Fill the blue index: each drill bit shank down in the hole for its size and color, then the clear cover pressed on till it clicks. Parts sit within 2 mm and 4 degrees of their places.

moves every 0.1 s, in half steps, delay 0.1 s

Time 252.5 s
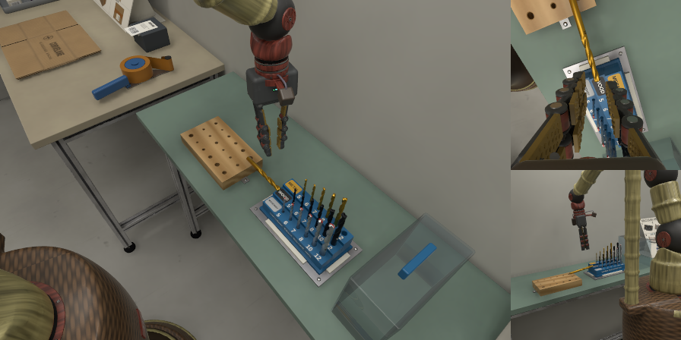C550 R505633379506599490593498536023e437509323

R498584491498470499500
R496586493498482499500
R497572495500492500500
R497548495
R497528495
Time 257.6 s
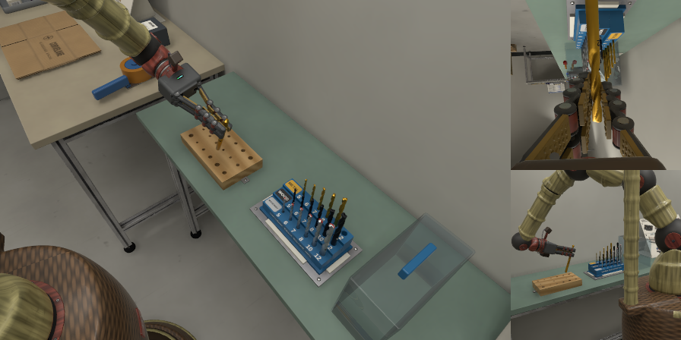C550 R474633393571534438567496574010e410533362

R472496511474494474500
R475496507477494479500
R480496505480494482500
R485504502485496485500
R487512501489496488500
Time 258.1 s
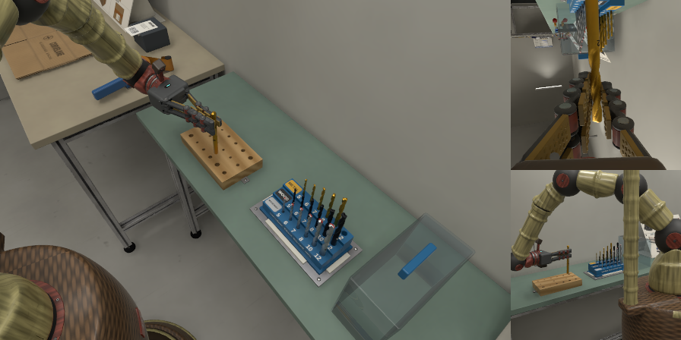C550 R468633396578507438563499578010e405546372

R492520500491498493500
R496520499
R499512498
hold
R499496496
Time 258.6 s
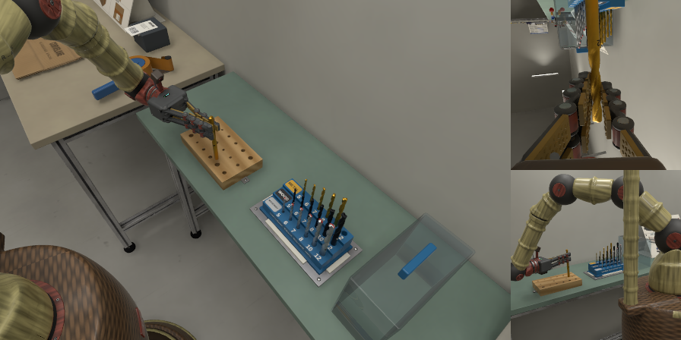C550 R467638397579501438562500579010e404554376

hold
hold
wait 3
R498500493
R498506491
R498512491
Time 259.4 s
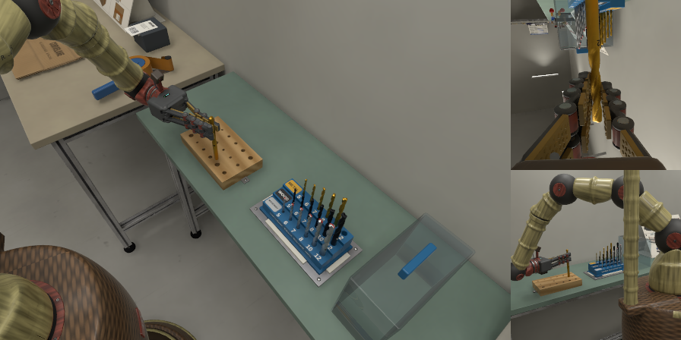C550 R467638397579501438562500579010e404553375

R499514496
R499512498
R499508498
R499510496
R499514496
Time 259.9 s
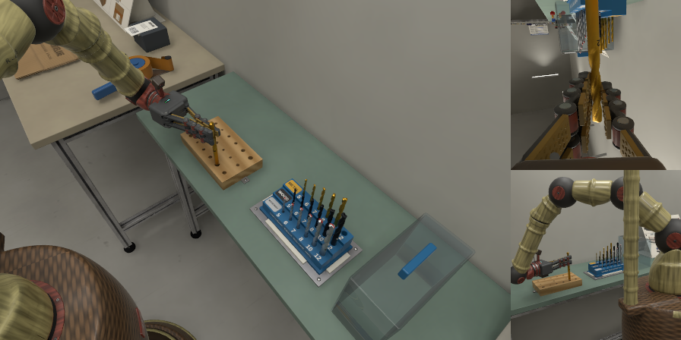C550 R467642396579501438562500579010e404556376

R499522496
R499526498
R499524498
R499518498
hold
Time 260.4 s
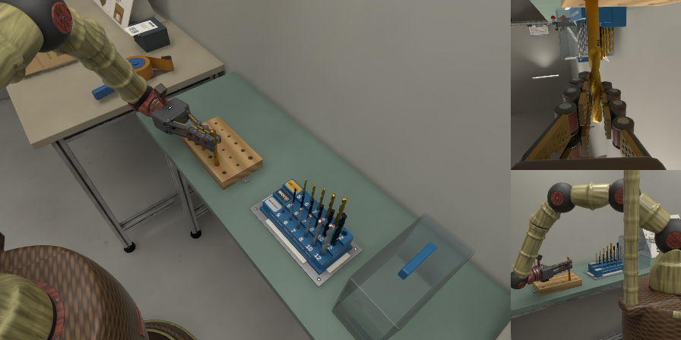C550 R467648396579501438562500579010e404561378

R499500496
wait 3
R499496498500500500510
R499496498500500500509
hold
hold
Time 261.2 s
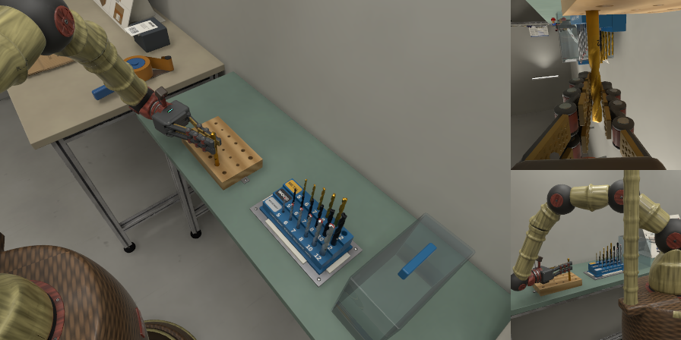C550 R467649396579501438562500579010e404562379

hold
hold
hold
hold
hold
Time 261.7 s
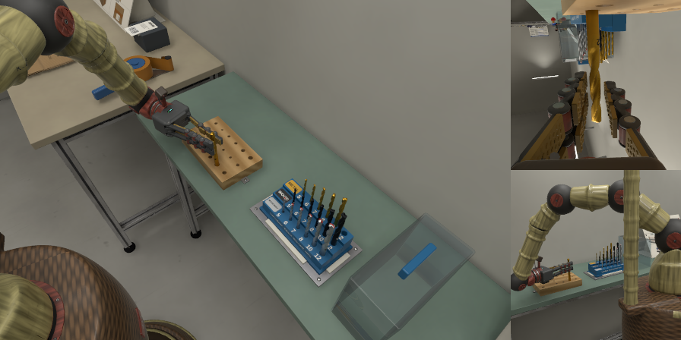C550 R467649396579501438562500579019e404562379

hold
hold
hold
R488492507
R477488516
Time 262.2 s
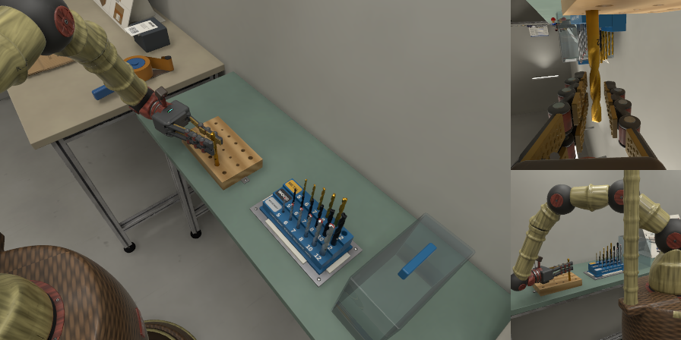C550 R467649396579501438562500579019e404562379

R467484522504502499500
R470482518506506500500
R480482511513510499500
R493482502517514499500
R501478498523518498500
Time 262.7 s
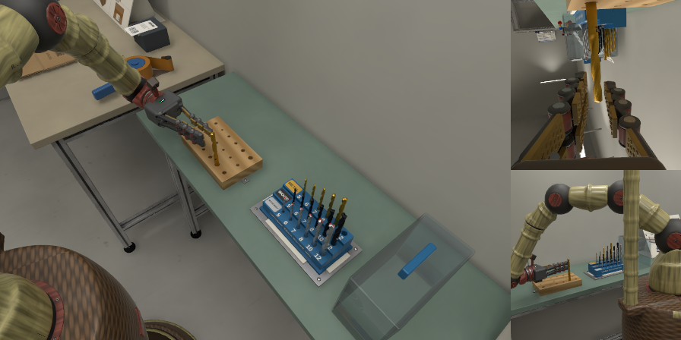C550 R460646401576505435565495575019e401562379

R501474496529522500500
R499474496531526500500
R499472496533526501500
R499474498531526500500
R501472498532526499500
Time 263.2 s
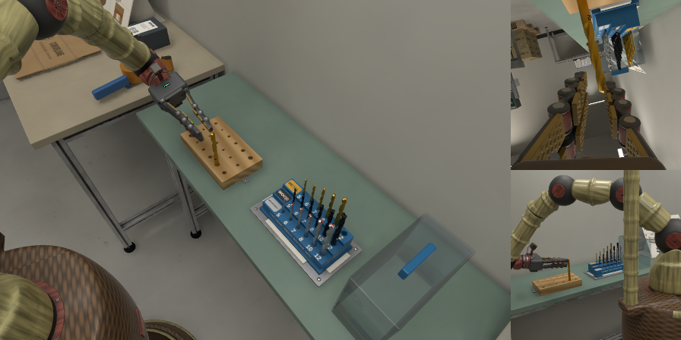C550 R461641401561523424579478557019e406554377

R499476496532526499500
R499472498534526499500
R499472496533526501500
R501472498533526501500
R501474498531526500500
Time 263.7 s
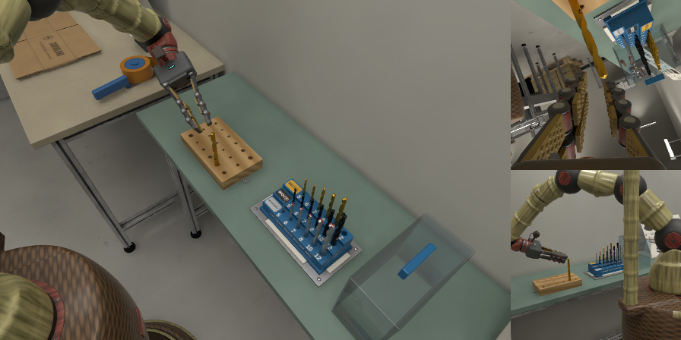C550 R461635400544544422589465530019e411544371

R499474498531524500500
R499476498529522500500
R499478498525520499500
R499484498519516499500
R501490496515512500500
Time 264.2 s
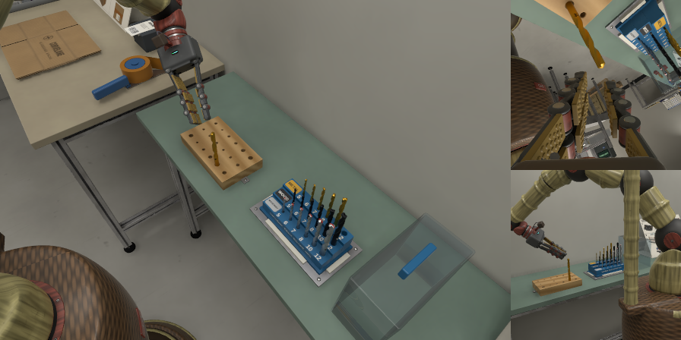C550 R461630401529563428592460503019e415533363

R504494495515512500500
R504496495516514501500
R506496493523518500500
R509496492527522499500
R510496488531524500500
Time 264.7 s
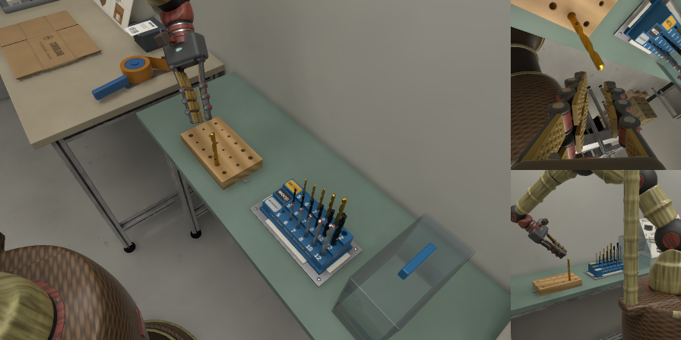C550 R462629400521574436591461485019e418528358

R509498490533524501500
R509498492533524501500
R509498492532526499500
R509498492532526499500
R509496492533526501500
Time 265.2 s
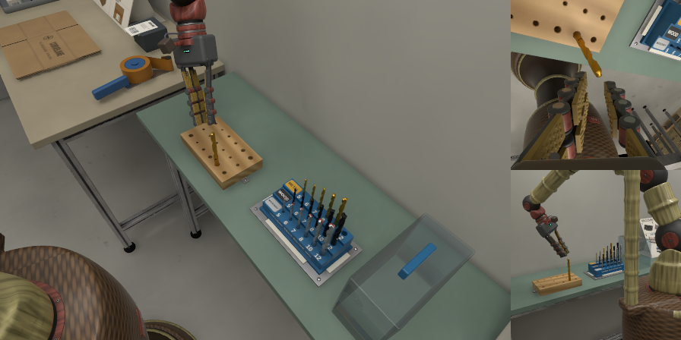C550 R465630398509589455584469456019e421519346

R510496493533524501500
R511496491534524499500
R511496491532526499500
R509496492531526500500
R508498494529522500500
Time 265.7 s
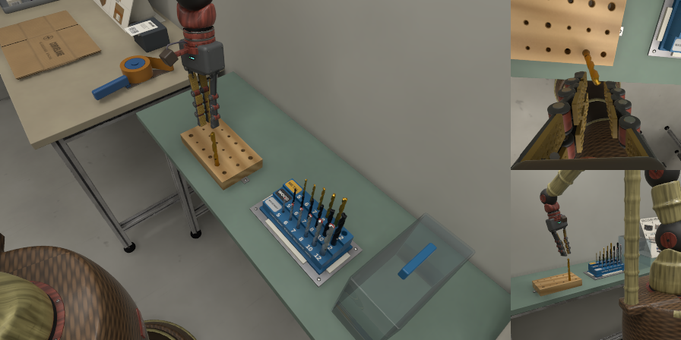C550 R468630397502598480571485432019e421510332

R508496494525518499500
R506498493519516499500
R504502495515512500500
R501526496510508501500
R501546496
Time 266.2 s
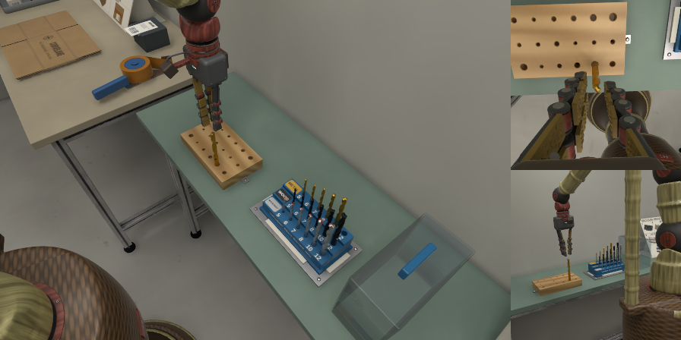C550 R470631396500600498561498421019e420506323

R499548496
R499532498
R499512496
hold
R499496496
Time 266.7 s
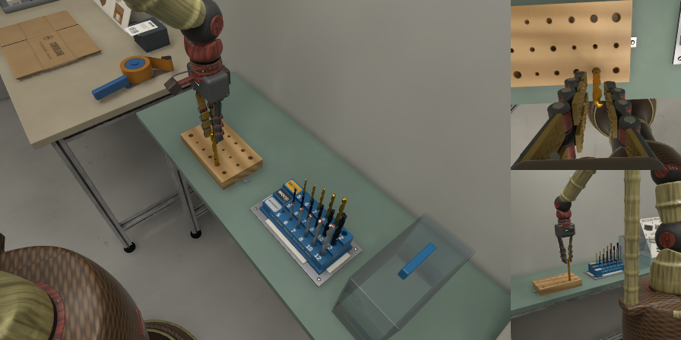C550 R470640396500600500560499420019e423509325

hold
hold
hold
R497496497
R495496495502500501481
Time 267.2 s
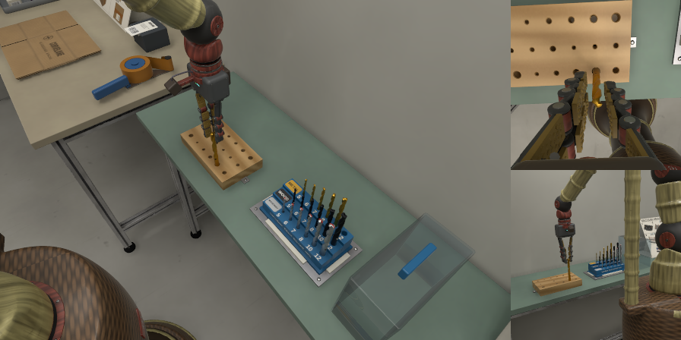C550 R470640396500600500560500420019e423509325

hold
hold
hold
hold
hold
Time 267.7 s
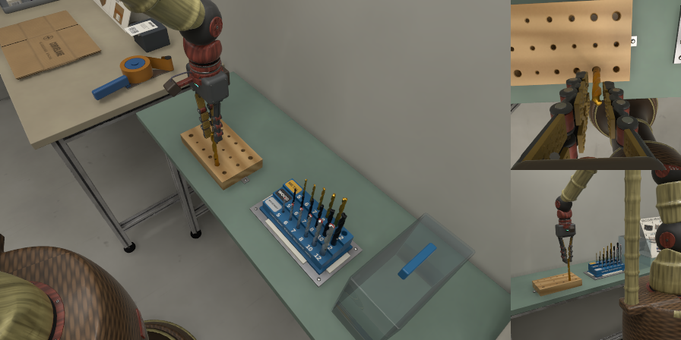C550 R469640396500600500560500420013e422509325

hold
hold
hold
hold
hold
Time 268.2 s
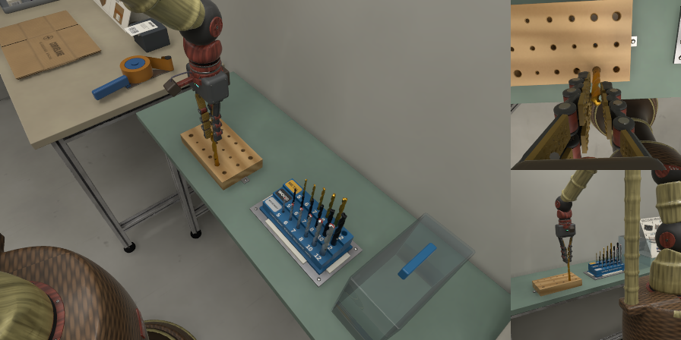C550 R469640396500600500560500420011e422509325

hold
R499482498
R499464498
R499442498
R502432494
R515434485
